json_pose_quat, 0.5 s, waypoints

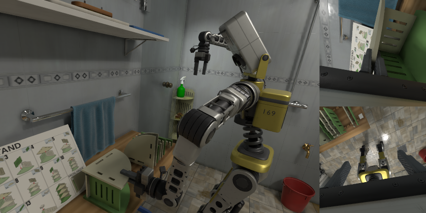R 348 -77 520, 0 0 -100, 0 -100 0, 110. L 328 539 140, 98 20 -1, -1 0 -100, 7. Base. Camera -108 928 602, 57 -77 -28, -79 -61 8
{"right": {"position": [0.348, -0.077, 0.520], "rotation": [0.000, -1.000, 0.000, 0.000], "gripper": 0.110}, "left": {"position": [0.328, 0.539, 0.140], "rotation": [0.547, -0.550, 0.448, -0.444], "gripper": 0.007}, "base": [0.000, 0.000, 0.000]}

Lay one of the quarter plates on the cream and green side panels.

{"right": {"position": [0.348, -0.077, 0.521]}, "left": {"position": [0.330, 0.538, 0.125], "rotation": [0.551, -0.550, 0.442, -0.446], "gripper": 0.000}}
